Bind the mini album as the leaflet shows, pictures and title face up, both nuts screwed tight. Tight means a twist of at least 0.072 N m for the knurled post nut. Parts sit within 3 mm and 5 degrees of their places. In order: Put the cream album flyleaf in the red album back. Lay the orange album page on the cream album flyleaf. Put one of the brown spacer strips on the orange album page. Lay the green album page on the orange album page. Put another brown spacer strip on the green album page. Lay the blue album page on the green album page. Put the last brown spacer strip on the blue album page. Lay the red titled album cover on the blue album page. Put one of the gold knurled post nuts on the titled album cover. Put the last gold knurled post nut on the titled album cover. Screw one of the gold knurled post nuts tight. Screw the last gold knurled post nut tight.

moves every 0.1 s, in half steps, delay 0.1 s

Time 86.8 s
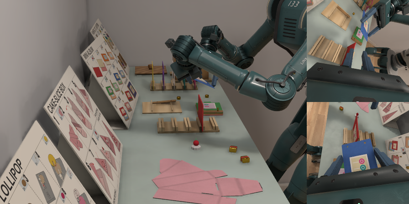C517 R544620703480569431408462489093e597616795 L535606659519563575591460510026e591601595

R523548536506512464500 L514526444494508538500
R525548536504512464500 L516526446494508536500
R525550536503512466500 L514530454494510536500
R522548531504512470500 L511534468495510532500
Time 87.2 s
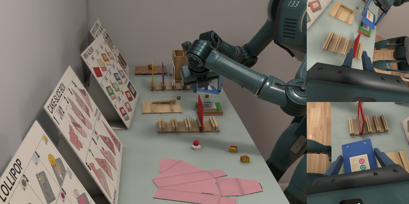C517 R549630711493575434401488497093e602616799 L538612648505570572599487505026e603601586

R512544519504508480500 L508536493498506520500
R506538509 L503534515500502508500
R502526502500500498500 L501522516
R500512502
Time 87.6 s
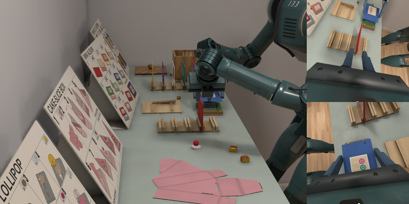C517 R552639715499577436400500501093e605617800 L539619647499571571600500501026e608604585

R500502500
hold
hold
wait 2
R501502488e499510487
